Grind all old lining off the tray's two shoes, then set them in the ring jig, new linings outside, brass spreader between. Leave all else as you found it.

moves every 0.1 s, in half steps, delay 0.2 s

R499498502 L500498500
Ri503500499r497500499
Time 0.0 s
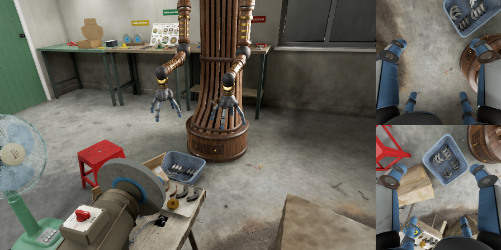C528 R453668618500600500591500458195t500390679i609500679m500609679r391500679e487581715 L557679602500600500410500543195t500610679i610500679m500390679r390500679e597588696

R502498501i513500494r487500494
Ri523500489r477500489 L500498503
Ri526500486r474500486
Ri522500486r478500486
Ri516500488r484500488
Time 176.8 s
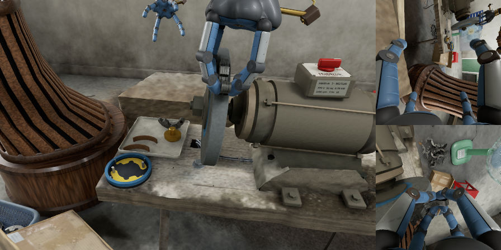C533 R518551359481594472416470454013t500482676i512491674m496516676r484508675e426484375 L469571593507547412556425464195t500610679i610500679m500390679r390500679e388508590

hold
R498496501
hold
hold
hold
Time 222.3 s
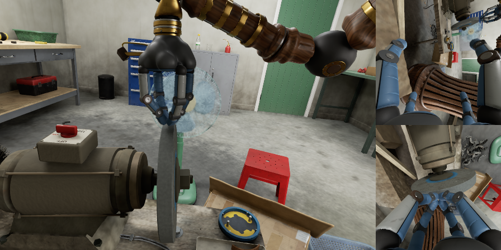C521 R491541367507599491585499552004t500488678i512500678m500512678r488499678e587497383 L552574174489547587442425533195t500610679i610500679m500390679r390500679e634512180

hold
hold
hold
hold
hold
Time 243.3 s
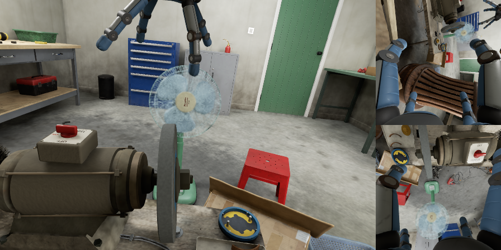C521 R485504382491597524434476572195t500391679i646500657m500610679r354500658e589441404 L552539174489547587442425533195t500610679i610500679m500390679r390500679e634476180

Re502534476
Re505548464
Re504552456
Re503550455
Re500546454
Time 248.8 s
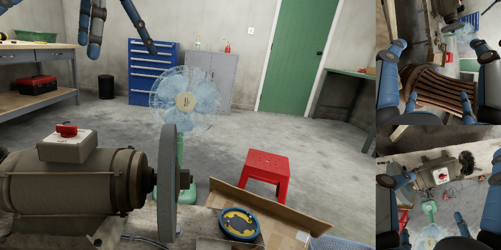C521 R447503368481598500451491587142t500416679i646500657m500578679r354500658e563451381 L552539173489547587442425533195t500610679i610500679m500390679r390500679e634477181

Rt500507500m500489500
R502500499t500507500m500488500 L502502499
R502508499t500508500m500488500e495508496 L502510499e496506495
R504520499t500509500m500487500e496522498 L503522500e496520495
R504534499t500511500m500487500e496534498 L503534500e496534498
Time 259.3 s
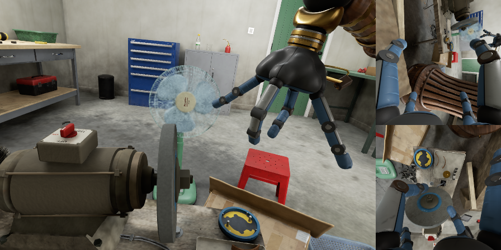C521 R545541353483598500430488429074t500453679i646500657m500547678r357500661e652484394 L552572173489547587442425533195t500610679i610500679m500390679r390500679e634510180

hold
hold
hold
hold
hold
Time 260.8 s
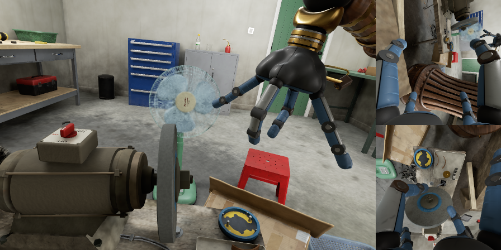C521 R545541353483598500430488429074t500453679i646500657m500547678r357500661e652484394 L552572173489547587442425533195t500610679i610500679m500390679r390500679e634510180

hold
hold
hold
hold
hold
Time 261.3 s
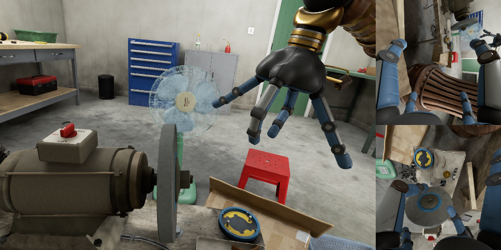C521 R545541353483598500430488429074t500453679i646500657m500547678r357500661e652484394 L552572173489547587442425533195t500610679i610500679m500390679r390500679e634510180

hold
hold
hold
hold
hold
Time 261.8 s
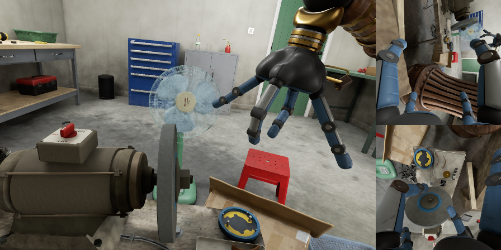C521 R545541353483598500430488429074t500453679i646500657m500547678r357500661e652484394 L552572173489547587442425533195t500610679i610500679m500390679r390500679e634510180

hold
hold
hold
hold
hold
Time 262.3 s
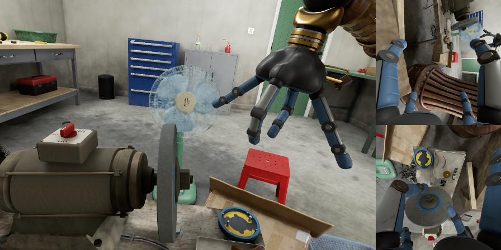C521 R545541353483598500430488429074t500453679i646500657m500547678r357500661e652484394 L552572173489547587442425533195t500610679i610500679m500390679r390500679e634510180

hold
hold
hold
hold
hold
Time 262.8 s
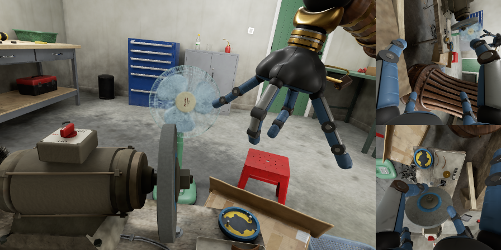C521 R545541353483598500430488429074t500453679i646500657m500547678r357500661e652484394 L552572173489547587442425533195t500610679i610500679m500390679r390500679e634510180

hold
hold
hold
hold
hold
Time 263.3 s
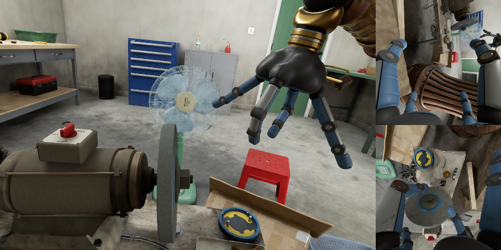C521 R545541353483598500430488429074t500453679i646500657m500547678r357500661e652484394 L552572173489547587442425533195t500610679i610500679m500390679r390500679e634510180

hold
hold
hold
hold
hold
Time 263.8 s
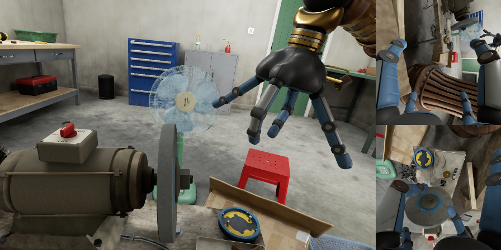C521 R545541353483598500430488429074t500453679i646500657m500547678r357500661e652484394 L552572173489547587442425533195t500610679i610500679m500390679r390500679e634510180

hold
hold
hold
hold
hold
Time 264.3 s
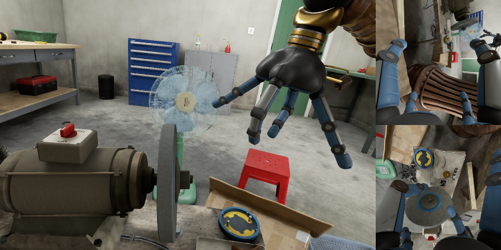C521 R545541353483598500430488429074t500453679i646500657m500547678r357500661e652484394 L552572173489547587442425533195t500610679i610500679m500390679r390500679e634510180

hold
hold
hold
hold
hold
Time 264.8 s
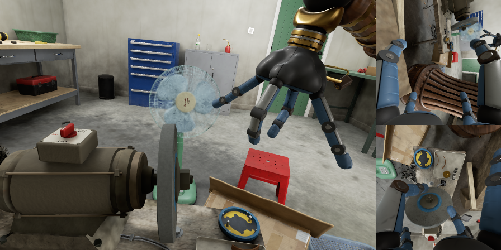C521 R545541353483598500430488429074t500453679i646500657m500547678r357500661e652484394 L552572173489547587442425533195t500610679i610500679m500390679r390500679e634510180

hold
hold
hold
hold
hold
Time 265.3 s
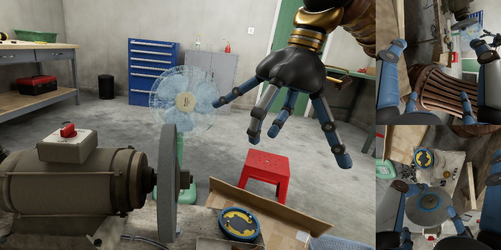C521 R545541353483598500430488429074t500453679i646500657m500547678r357500661e652484394 L552572173489547587442425533195t500610679i610500679m500390679r390500679e634510180

hold
hold
hold
hold
hold
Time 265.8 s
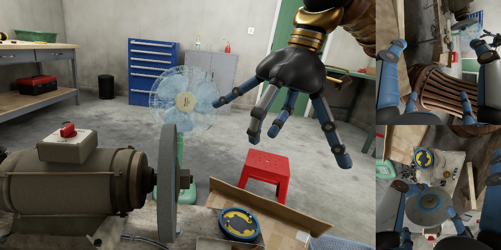C521 R545541353483598500430488429074t500453679i646500657m500547678r357500661e652484394 L552572173489547587442425533195t500610679i610500679m500390679r390500679e634510180

hold
hold
hold
hold
hold
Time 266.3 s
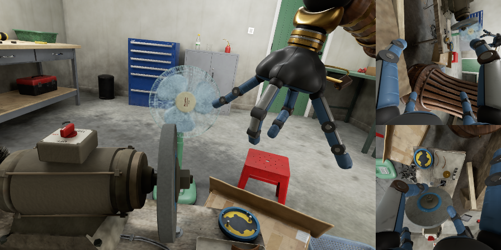C521 R545541353483598500430488429074t500453679i646500657m500547678r357500661e652484394 L552572173489547587442425533195t500610679i610500679m500390679r390500679e634510180

hold
hold
hold
hold
hold
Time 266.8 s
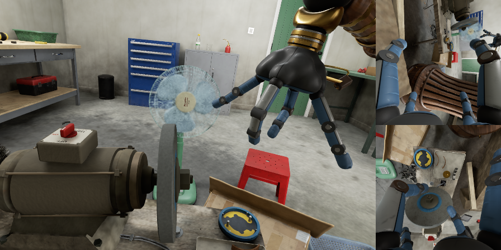C521 R545541353483598500430488429074t500453679i646500657m500547678r357500661e652484394 L552572173489547587442425533195t500610679i610500679m500390679r390500679e634510180

hold
hold
hold
hold
hold
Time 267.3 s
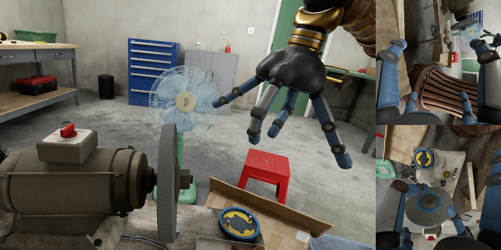C521 R545541353483598500430488429074t500453679i646500657m500547678r357500661e652484394 L552572173489547587442425533195t500610679i610500679m500390679r390500679e634510180

hold
hold
hold
hold
hold
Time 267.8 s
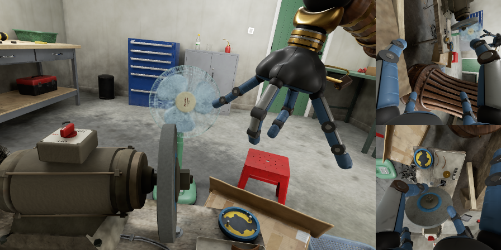C521 R545541353483598500430488429074t500453679i646500657m500547678r357500661e652484394 L552572173489547587442425533195t500610679i610500679m500390679r390500679e634510180

hold
hold
hold
hold
hold
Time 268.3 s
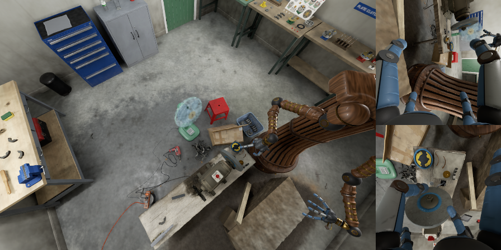C568 R664840322487598488496488401074t500453679i646500657m500547678r357500661e716784424 L791872194433547557435425485195t500610679i610500679m500390679r390500679e846809253

hold
hold
hold
hold
hold
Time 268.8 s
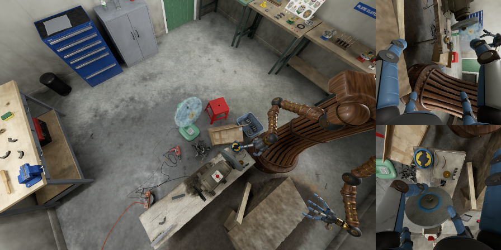C568 R664840322487598488496488401074t500453679i646500657m500547678r357500661e716784424 L791872194433547557435425485195t500610679i610500679m500390679r390500679e846809253

hold
hold
hold
hold
hold
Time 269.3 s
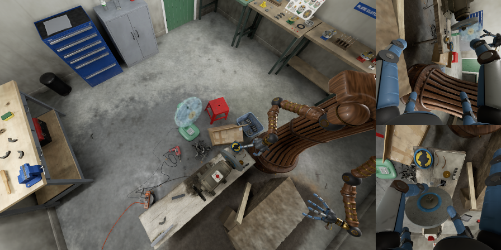C568 R664840322487598488496488401074t500453679i646500657m500547678r357500661e716784424 L791872194433547557435425485195t500610679i610500679m500390679r390500679e846809253

hold
hold
hold
hold
hold
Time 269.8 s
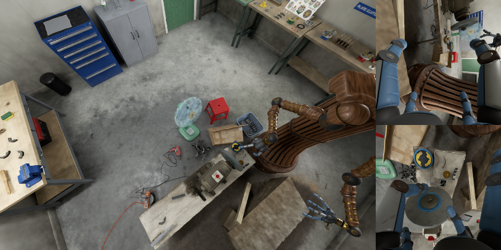C568 R664840322487598488496488401074t500453679i646500657m500547678r357500661e716784424 L791872194433547557435425485195t500610679i610500679m500390679r390500679e846809253

hold
hold
hold
hold
hold
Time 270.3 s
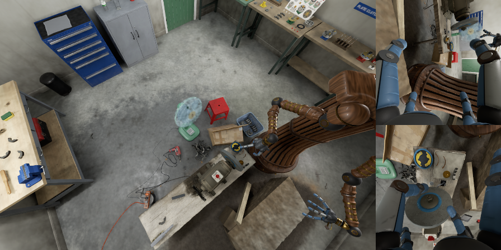C568 R664840322487598488496488401074t500453679i646500657m500547678r357500661e716784424 L791872194433547557435425485195t500610679i610500679m500390679r390500679e846809253

hold
hold
hold
hold
hold
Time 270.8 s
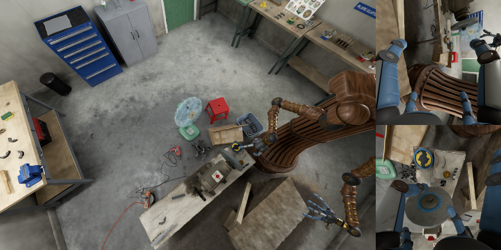C568 R664840322487598488496488401074t500453679i646500657m500547678r357500661e716784424 L791872194433547557435425485195t500610679i610500679m500390679r390500679e846809253

hold
hold
hold
hold
hold
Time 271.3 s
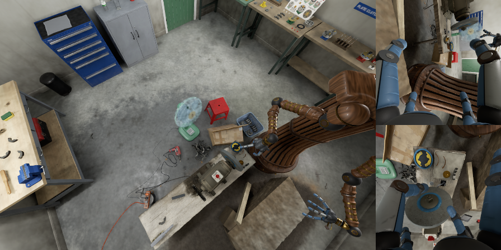C568 R664840322487598488496488401074t500453679i646500657m500547678r357500661e716784424 L791872194433547557435425485195t500610679i610500679m500390679r390500679e846809253

hold
hold
hold
hold
hold
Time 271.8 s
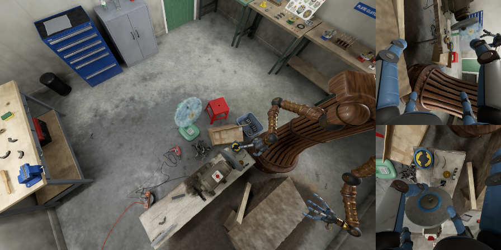C568 R664840322487598488496488401074t500453679i646500657m500547678r357500661e716784424 L791872194433547557435425485195t500610679i610500679m500390679r390500679e846809253

hold
hold
hold
hold
hold
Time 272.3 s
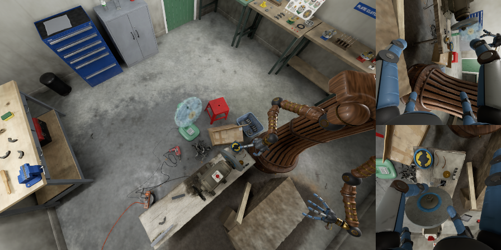C568 R664840322487598488496488401074t500453679i646500657m500547678r357500661e716784424 L791872194433547557435425485195t500610679i610500679m500390679r390500679e846809253

hold
hold
hold
hold
hold
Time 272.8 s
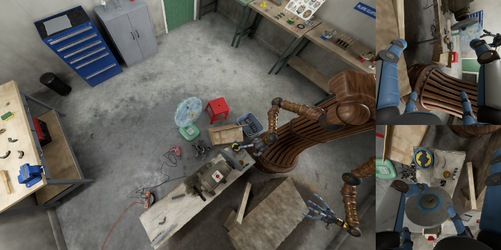C568 R664840322487598488496488401074t500453679i646500657m500547678r357500661e716784424 L791872194433547557435425485195t500610679i610500679m500390679r390500679e846809253

hold
hold
hold
hold
hold
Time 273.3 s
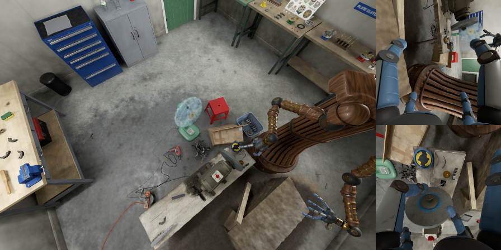C568 R664840322487598488496488401074t500453679i646500657m500547678r357500661e716784424 L791872194433547557435425485195t500610679i610500679m500390679r390500679e846809253

hold
hold
hold
hold
hold
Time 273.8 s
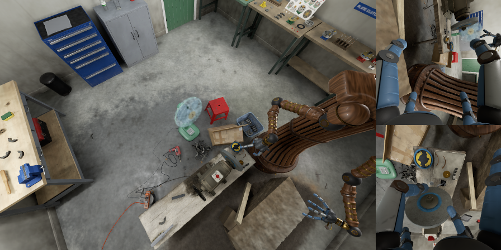C568 R664840322487598488496488401074t500453679i646500657m500547678r357500661e716784424 L791872194433547557435425485195t500610679i610500679m500390679r390500679e846809253

hold
hold
hold
hold
hold
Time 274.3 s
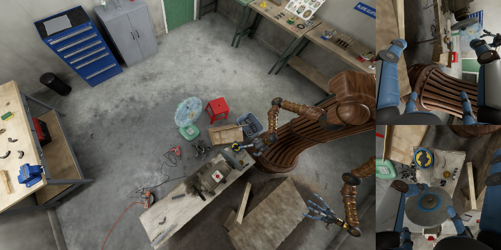C568 R664840322487598488496488401074t500453679i646500657m500547678r357500661e716784424 L791872194433547557435425485195t500610679i610500679m500390679r390500679e846809253

hold
hold
hold
hold
hold
